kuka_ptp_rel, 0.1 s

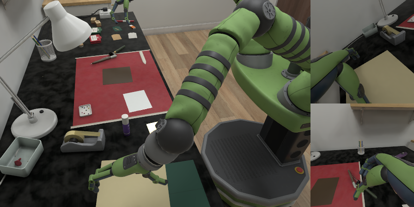R joints 68 32 52 88 -19 28 7, 679 -525 192, 19 46 -87, 93 -37 0, 56, tips 15 5 146, 23 76 144, 6 76 144. L joints -21 62 -69 79 84 47 -78, 778 386 73, -1 -2 -100, -99 16 0, 118, tips 15 50 124, 23 -134 127, 6 -134 126. Torso joints 376. Camera 788 730 661, -17 -74 -65, -97 23 0

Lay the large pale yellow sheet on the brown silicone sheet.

R: PTP_REL {A1 0.00, A2 0.04, A3 -0.02, A4 0.03, A5 -0.02, A6 -0.06, A7 -0.01}
R: GRIP(78.1)
R: SET_thumb({thumb_x 0.0, thumb_y -5.4, thumb_z -1.0})
R: SET_index({index_x 0.0, index_y 5.5, index_z 0.0})
R: SET_middle({middle_x 0.0, middle_y 5.9, middle_z 0.0})
L: PTP_REL {A1 0.37, A2 0.89, A3 0.39, A4 0.27, A5 1.52, A6 -0.40, A7 -1.25}
